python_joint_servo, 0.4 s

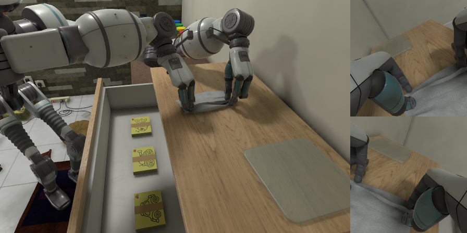R joints 141 1 -97 79 65 -98 119, 838 198 973, 17 9 -98, 76 -65 7, 3, tips 22 41 154, 24 75 155, 8 54 92. L joints 108 35 -33 64 76 -88 -23, 944 313 974, -5 -13 -99, -75 66 -5, 3, tips 21 -41 153, 24 -75 155, 9 -54 93. Torso joints 271. Camera 1126 -306 1377, -44 65 -62, 83 56 1
right.servo_j([2.469, 0.016, -1.692, 1.380, 1.136, -1.702, 2.072])
right.gripper.move(0.003)
right.move_thumb(0.022, 0.041, 0.154)
right.move_index(0.024, 0.075, 0.155)
right.move_middle(0.008, 0.054, 0.092)
left.servo_j([1.887, 0.613, -0.570, 1.110, 1.330, -1.542, -0.395])
left.gripper.move(0.003)
left.move_thumb(0.021, -0.041, 0.153)
left.move_index(0.024, -0.075, 0.155)
left.move_middle(0.009, -0.054, 0.093)
torso.move(0.271)

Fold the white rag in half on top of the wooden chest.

right.servo_j([2.464, 0.017, -1.694, 1.376, 1.133, -1.698, 2.069])
right.gripper.move(0.002)
right.move_thumb(0.022, 0.042, 0.154)
right.move_index(0.024, 0.073, 0.155)
left.servo_j([1.881, 0.612, -0.570, 1.107, 1.329, -1.538, -0.400])
left.move_thumb(0.021, -0.042, 0.153)
left.move_middle(0.009, -0.055, 0.092)
